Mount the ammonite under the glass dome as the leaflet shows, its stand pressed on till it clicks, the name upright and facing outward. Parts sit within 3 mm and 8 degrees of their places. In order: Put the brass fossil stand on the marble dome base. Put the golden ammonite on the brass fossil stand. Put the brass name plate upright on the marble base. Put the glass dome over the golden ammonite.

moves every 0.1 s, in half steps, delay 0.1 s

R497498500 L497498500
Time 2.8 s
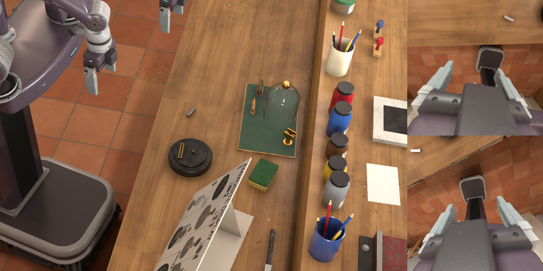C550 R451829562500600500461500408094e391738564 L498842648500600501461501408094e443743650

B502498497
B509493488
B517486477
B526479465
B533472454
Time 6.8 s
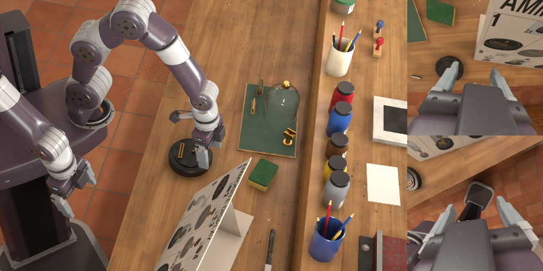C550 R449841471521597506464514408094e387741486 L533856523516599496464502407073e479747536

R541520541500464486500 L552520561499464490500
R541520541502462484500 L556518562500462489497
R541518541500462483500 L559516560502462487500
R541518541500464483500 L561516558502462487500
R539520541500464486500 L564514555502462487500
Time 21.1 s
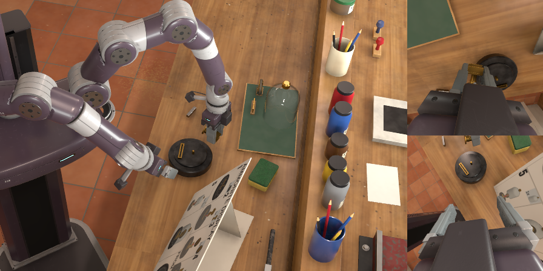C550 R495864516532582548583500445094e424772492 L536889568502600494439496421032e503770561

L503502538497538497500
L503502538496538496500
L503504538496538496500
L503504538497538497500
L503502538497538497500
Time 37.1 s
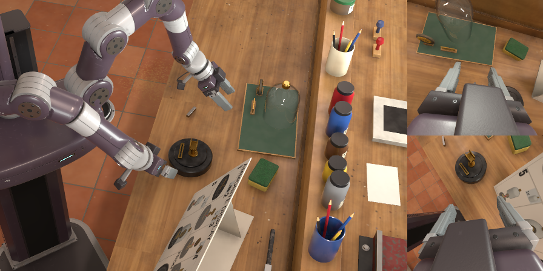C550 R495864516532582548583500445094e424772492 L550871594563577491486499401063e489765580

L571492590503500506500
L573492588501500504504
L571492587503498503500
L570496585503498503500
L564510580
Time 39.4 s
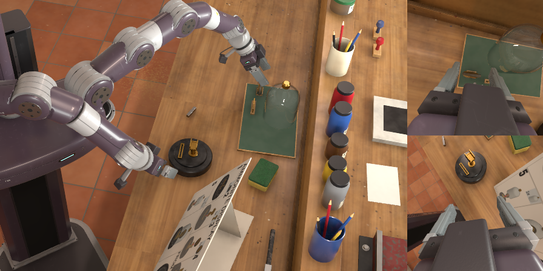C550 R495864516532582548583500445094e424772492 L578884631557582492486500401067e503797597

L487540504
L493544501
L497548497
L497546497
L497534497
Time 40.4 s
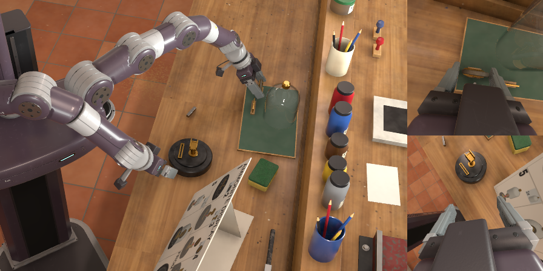C550 R495864516532582548583500445094e424772492 L577899632556582492486500401067e504810598

L496496498500498500460
L497496500500500500460
L499496499500500500490
L499496499501500499490
L497496497501500499490
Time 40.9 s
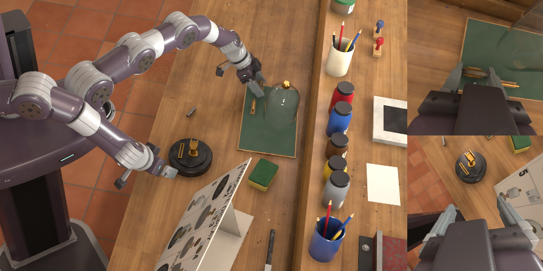C550 R495864516532582548583500445094e424772492 L577899632557582493487500401055e504809598

hold
hold
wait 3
L499480499
L496460496
L488442487
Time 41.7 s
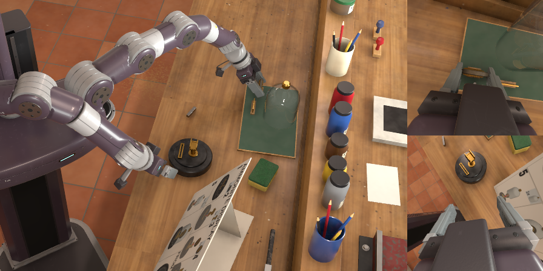C550 R495864516532582548583500445094e424772492 L577897632557582493487501401055e503806598

L477436470
L459444445497500500500
L443460425
L434472413497500503500
L432476410
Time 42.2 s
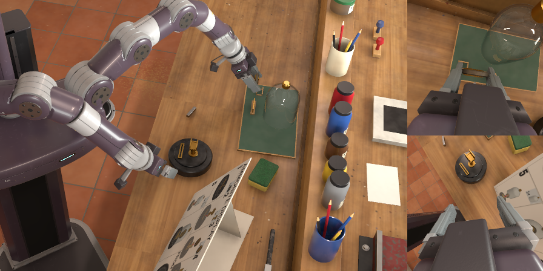C550 R495864516532582548583500445094e424772492 L568884620558581493488500401055e499783592

L432478408497502503500
L430478409496502501500
L432478410496500501500
L433478409
L432478408
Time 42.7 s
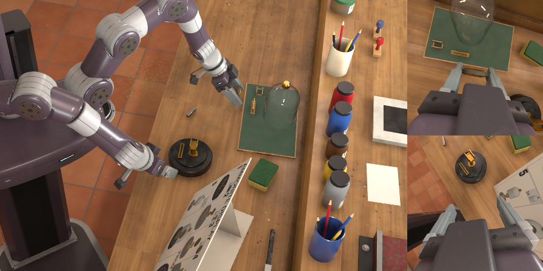C550 R495864516532582548583500445094e424772492 L552878597557582492488498401055e492768580

L433478409
L432478410496500501500
L432478410
L433478409
L433478409496502501500
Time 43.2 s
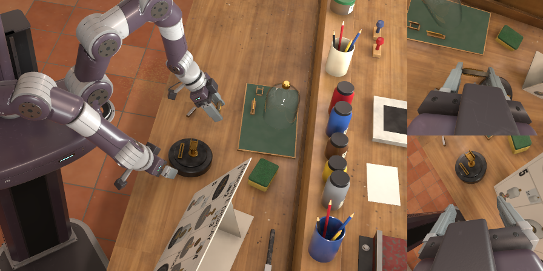C550 R495864516532582548583500445094e424772492 L536873574557582491489497401055e482759566

L434482413
L440488422
L454510439499500501500
L471532461
L486536483
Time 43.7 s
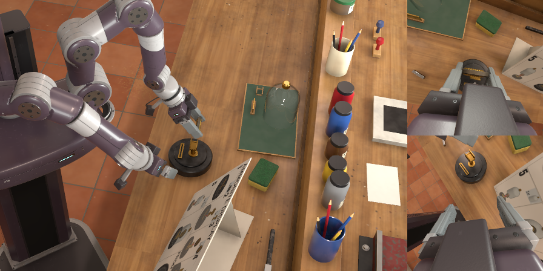C550 R494864516532582548583500445094e424772492 L522872555556582490489495401055e476757556

L493526496
L496512498
hold
L496496498
hold
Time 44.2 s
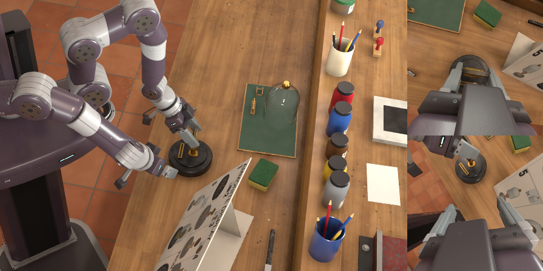C550 R495864516532582548583500445094e424772492 L521877554556582489489495401055e478760556

hold
hold
L499498501
L499498501
hold
hold
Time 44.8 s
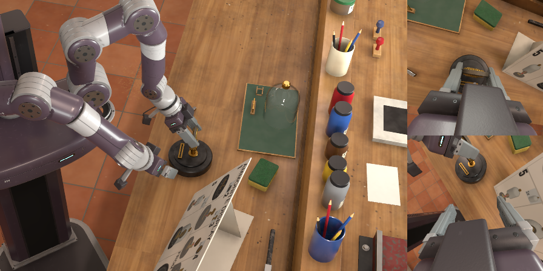C550 R495864516532582548583500445094e424772492 L521877554556582489489495401055e478760556

L499506501
L499514501500502500500
L497518500
L497516500
L497514500
L497512500
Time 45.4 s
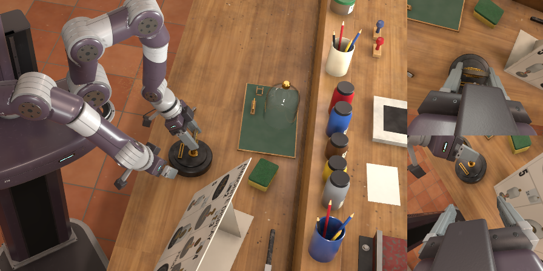C550 R495864516532582548583500445094e424772492 L521881554556582489488495401055e481765558

hold
hold
hold
L500498500500500500514
hold
hold
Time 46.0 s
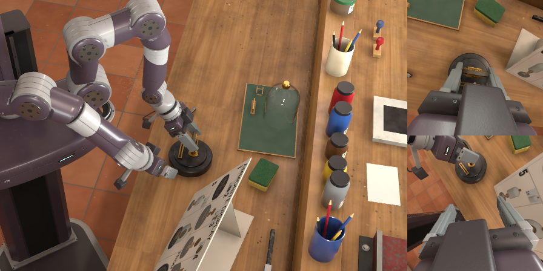C550 R495864516532582548583500445094e424772492 L521882554556582489488495401068e482765558

hold
hold
hold
L497482500
L499462501
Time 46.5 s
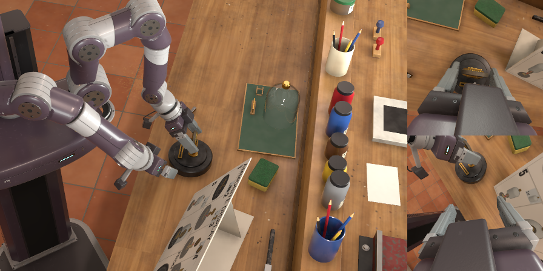C550 R495864516532582548583500445094e424772492 L521882554556582489488495401069e481764558

L505442509
L516434520499500501500
L538456543501500504500
L559486565503500506500
L570506577503502506500
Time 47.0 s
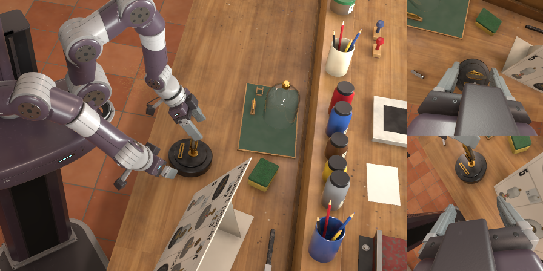C550 R494864516532582548583500445094e424772492 L527870561554583489488495401069e479755560

L571510581503502506500
L567510580503500506500
L566510578504500504497
L567510580506500506500
L570510580506500506500
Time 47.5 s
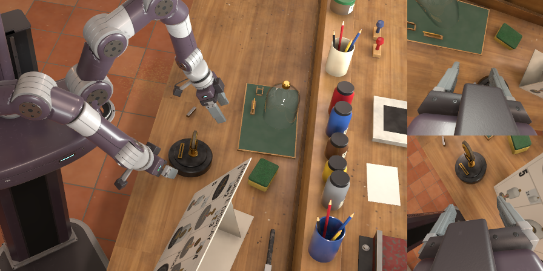C550 R495864516532582548583500445094e424772492 L545873582549587490486496401066e492761573

L570510580504500504500
L571510578504500504500
L571510578504500504500
L567514577504500504500
L558530567504500504500
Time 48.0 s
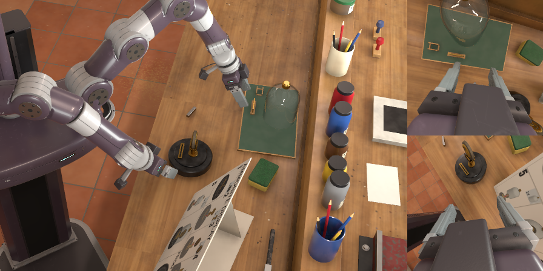C550 R495864516532582548583500445094e424772492 L563877603544590492486499401066e501773582

L545546554
L529554533503498500500
L512554516
L503542503
L499526499
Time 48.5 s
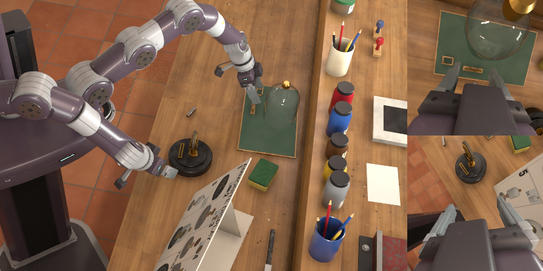C550 R495864516532582548583500445094e424772492 L572889613542591494486500401066e507788587

L497512497
L499504499500500500500
hold
hold
L496498498
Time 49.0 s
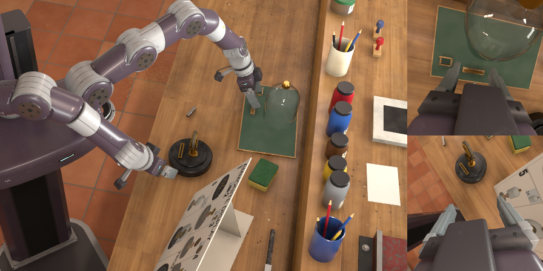C550 R495864516532582548583500445094e424772492 L572892613542591494486500401066e507790588

hold
L494502500
L487512501
L484524501500502500500
L489534500
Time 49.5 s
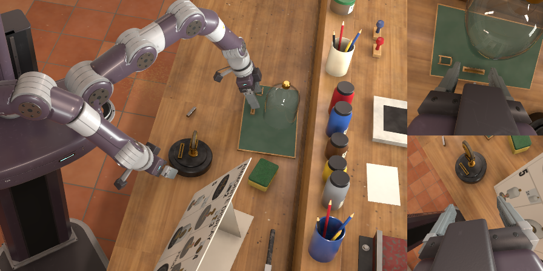C550 R495864516532582548583500445094e424772492 L570894613542591494486500401066e507791589

L496532498
L497524497
L499512499
hold
hold
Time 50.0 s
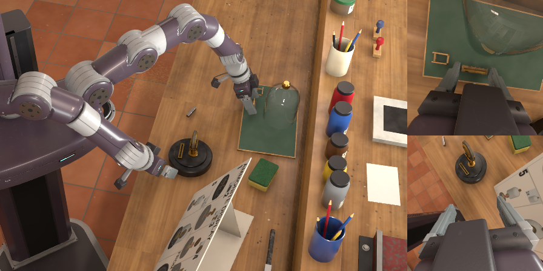C550 R495864516532582548583500445094e424772492 L570900613542591494485500401066e508795589

hold
L497498500500500500460
L497498500500500500460
L497498500500500500460
L499498499501500499490
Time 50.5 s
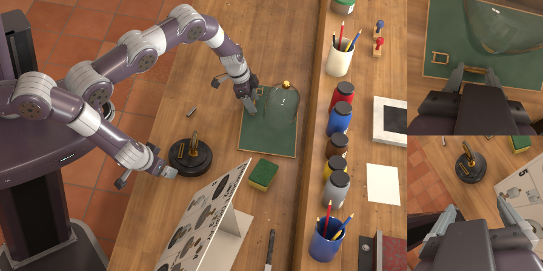C550 R495864516532582548583500445094e424772492 L570900613541591494485500401050e508795589

L499498499501500499490
L499498499500500500490
hold
hold
hold
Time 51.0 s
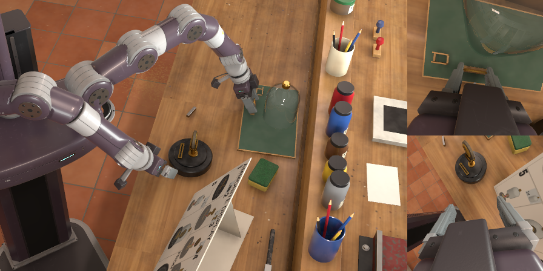C550 R495864516532582548583500445094e424772492 L570900613542591494486500401050e508795589

hold
hold
L496498498
hold
L496496498
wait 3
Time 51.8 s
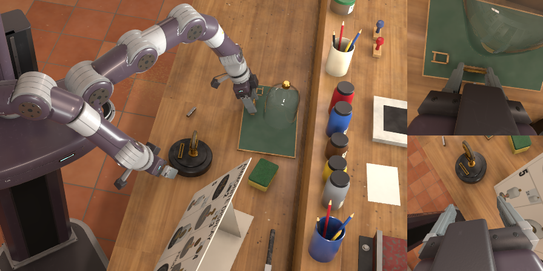C550 R495864516532582548583500445094e424772492 L569900613542591494486500401050e508795589

L497482497
L496462496
L485442487
L470432474
L452436455497500500500
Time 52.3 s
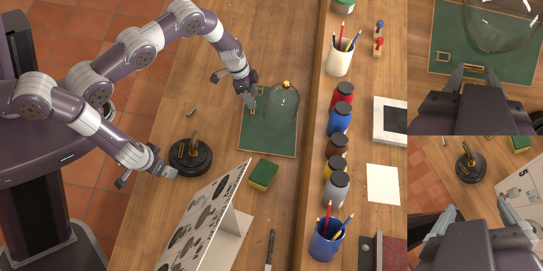C550 R495864516532582548583500445094e424772492 L567890611542591494486501401050e505785587

L435444440496500501500
L427450432494500503500
L424452429
L424452429494500503500
L426452430
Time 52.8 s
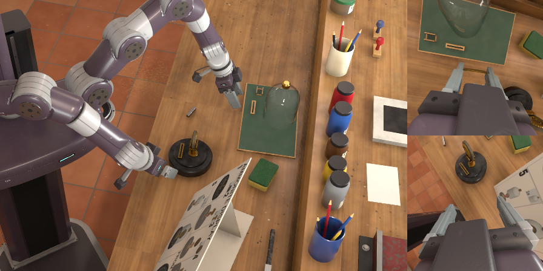C550 R495864516532582548583500445094e424772492 L550876594542590492487497401050e496764578

L426454430496502501500
L424454431496502501500
L424454431494500503500
L424454429494500503500
L424458429
